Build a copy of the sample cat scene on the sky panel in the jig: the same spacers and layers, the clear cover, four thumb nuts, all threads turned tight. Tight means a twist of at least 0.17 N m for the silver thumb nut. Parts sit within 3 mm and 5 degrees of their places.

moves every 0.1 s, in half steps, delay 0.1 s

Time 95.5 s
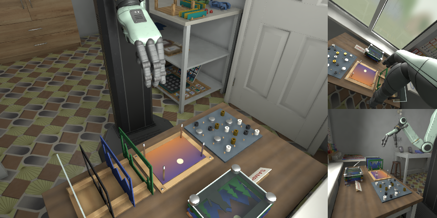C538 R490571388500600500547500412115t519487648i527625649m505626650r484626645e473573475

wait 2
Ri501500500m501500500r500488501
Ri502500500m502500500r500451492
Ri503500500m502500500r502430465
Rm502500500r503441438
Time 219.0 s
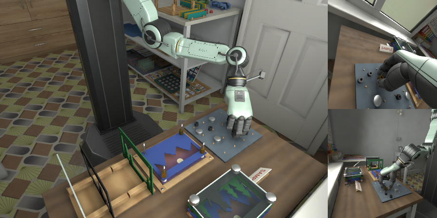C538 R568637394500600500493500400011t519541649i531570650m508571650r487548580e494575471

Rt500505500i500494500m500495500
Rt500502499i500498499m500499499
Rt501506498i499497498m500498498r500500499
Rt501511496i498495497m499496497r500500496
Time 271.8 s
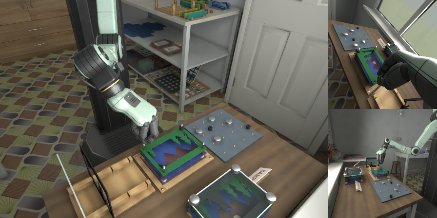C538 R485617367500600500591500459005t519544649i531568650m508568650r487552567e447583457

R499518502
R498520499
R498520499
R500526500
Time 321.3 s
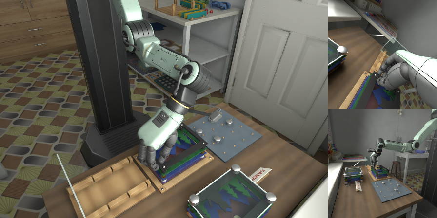C538 R496626349495600501420496440006t519545648i530570650m509570650r487552568e477568444

R500508500
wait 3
Rt501511497i499495498m499494497
Rt499500500i500499500m500499500
Rt500499500i500501500m500501500
hold
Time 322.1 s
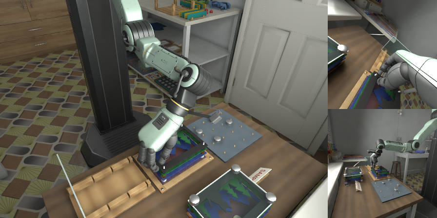C538 R496627349495600501420496440009t519543649i530571650m508570650r487552568e477568444

Rt500500499i500501500m500501500
Ri500501500m500501500
Rt500496500i500505500m500505500r500500501
Rt500494500i500505500r500498505
Rm500503500r500497508
Rt500498500i500501500r500497508
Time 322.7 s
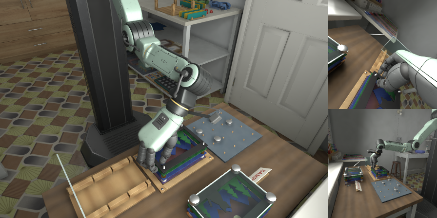C538 R496627349495600501420497440017t519539649i530576650m508575650r487551569e477568444

Ri500499500r500499506
Rr500500504
R500494500t501497500i500503500m500503500
R500484500
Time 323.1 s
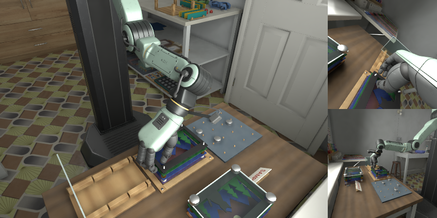C538 R496627349495600501420497440020t519536649i530576650m508576650r487549578e477568444

R489470496t500497500
R469456486
R447450474499500497500r500500501
R429452466
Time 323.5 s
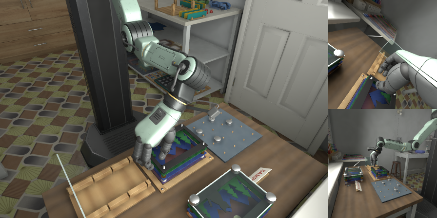C538 R493621347495600501420496440026t519533649i530579650m508579650r487549579e476568444

R421456464501502498500
R420458463501502498500
R420460463501500498500
R418464462
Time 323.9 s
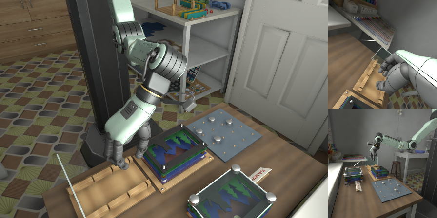C538 R477610339497600500419498441027t519533649i530579650m509579650r487549580e468568439

R416468460499502497500
R414472459
R416480460
R423490466
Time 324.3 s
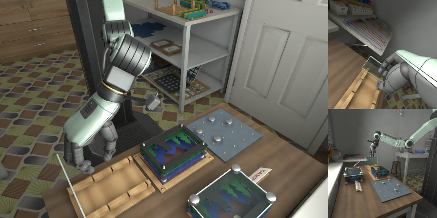C538 R458603331499600500419500441027t519533649i530579650m509579650r487549580e460564433

R440496472498500499500
R459502482
R480502491
R495500496
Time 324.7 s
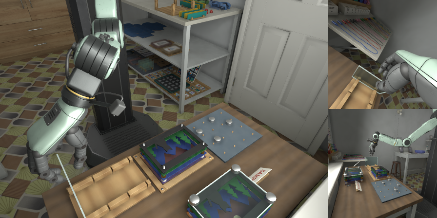C538 R444602324500600500419500441027t519533649i530579650m508579650r487549580e454561429

hold
R500500500
hold
hold
hold
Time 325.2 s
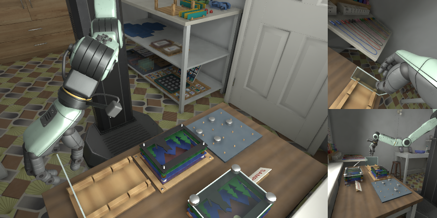C538 R443602324500600500419500441027t519533649i530579650m508579650r487549580e453561429

R502510501
R502520501
R502528501
R502534501
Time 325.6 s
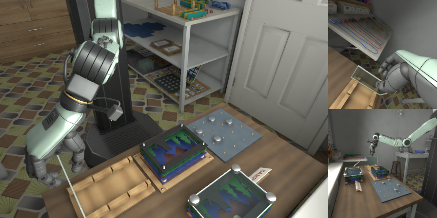C538 R444605324500600500419500441027t519533649i530579650m508579650r487549580e454562429

R500530500
R500522500
R500512500
hold
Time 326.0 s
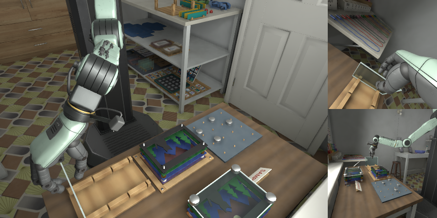C538 R444611324500600500419500441027t519533649i530579650m508579650r487549580e453562430

hold
Rt500502500i500499500m500498500
Rt500505500i500496500m500494500
hold
Rt500504500i500495500m500494500
Rt500504500i500495500m500494500
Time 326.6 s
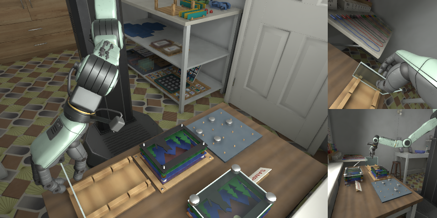C538 R444611324500600500419500441019t519537649i530576650m509574650r487549580e453562430

Rt500504500i500495500m500494500
Rt500504500i500495500m500494500
Rt500504500i500495500m500494500
Rt500504500i500495500m500495499
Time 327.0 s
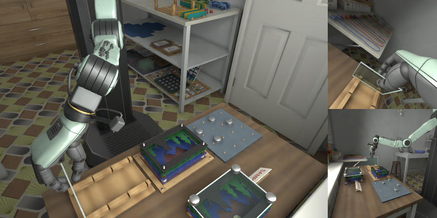C538 R444611324500600500419500441008t520542649i530570650m509567650r487549580e453562430

Rt500504500i500495500
Rt499500500i500495500
Rt500505498i500499499m499497498r500500499
Rt501512496i499496498m499493497r500500497
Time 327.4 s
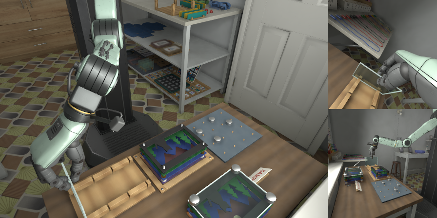C538 R444611324500600500419500441001t520544649i530564650m509564650r487549580e453562430

Rt502520493i498494497m499490496r500500496
Rt502519493i498492497m499489495
Rt502519493r500500497
Rm498489494r500500497
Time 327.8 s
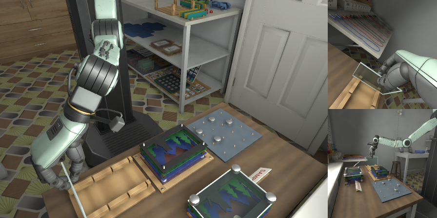C538 R444611324500600500419500441000t520546648i530563649m509563650r487549576e453563430

Rr500500497
Rr500501497
Rr500501497
hold
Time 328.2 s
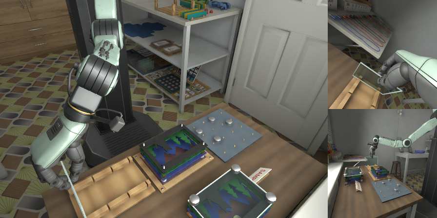C538 R444611324499600500419499441000t519546648i530563649m507563650r487549573e453563430

Rr500501497
hold
hold
Rr500501498
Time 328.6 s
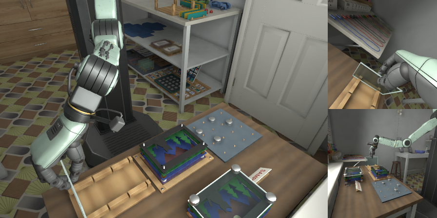C538 R444611324500600500419499441000t519546648i530563649m507563650r487551569e453563430

R500492500
R500486500
R500476500
R500470500
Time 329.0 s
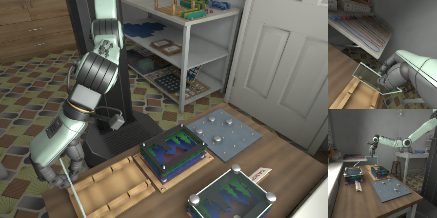C538 R444609324500600500419500441000t519546648i530563649m507563650r487552567e453562430

R500472500
R499480502
R500490500
hold
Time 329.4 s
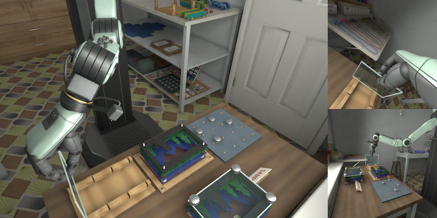C538 R444604324500600500419499441000t519546648i530564649m507562650r487552567e454562429

hold
R502496501498498499500
R506494500492494499500
R511490499485486501500
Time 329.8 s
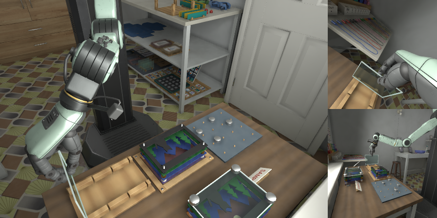C538 R444604324500600498420499440000t519546648i530564649m507562650r487552567e453562430

R515488501478480503500
R517484506471476505500
R522484511467470506500
R523486518464468507500
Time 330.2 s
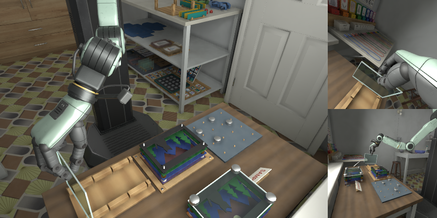C538 R448601323499598480431484429000t519546648i530564649m507562650r487552567e453571439

R526490523463468509500
R528494530465468512500
R531498535465466512500
R536502539465466510500
